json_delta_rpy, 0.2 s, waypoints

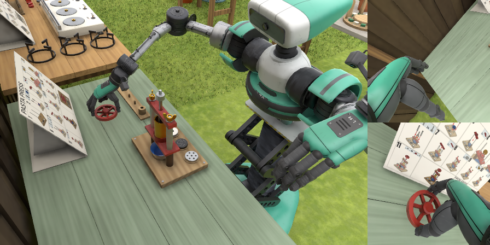R 627 -349 849, 0 -1 -100, 94 -34 1, 84, tips 15 0 125, 24 98 126, 6 99 125, -10 42 56, -22 42 51. L 459 398 1185, 0 0 -100, -95 30 0, 96, tips 15 12 123, 21 -106 124, 4 -106 125, -13 -107 122, -28 -104 102. Base. Camera 836 561 1592, -40 -63 -67, -86 51 3

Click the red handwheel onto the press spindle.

{"right": {"position": {"x": -8.9, "y": 20.0, "z": 47.4}, "rotation": {"roll": 0.0, "pitch": 0.0, "yaw": 9.9}, "grip": 0.72, "thumb": {"thumb_x": 1.2, "thumb_y": 34.1, "thumb_z": -2.2}, "index": {"index_x": -1.4, "index_y": -18.2, "index_z": 1.9}, "middle": {"middle_x": 0.0, "middle_y": -17.8, "middle_z": -0.9}, "ring": {"ring_x": 0.0, "ring_y": 1.0, "ring_z": -0.4}, "little": {"little_x": 0.4, "little_y": -0.1, "little_z": 0.0}}, "left": {"position": {"x": 0.2, "y": 0.2, "z": -0.4}}, "base": {"forward": 0.1, "left": 0.0, "turn_left": 0.0}}
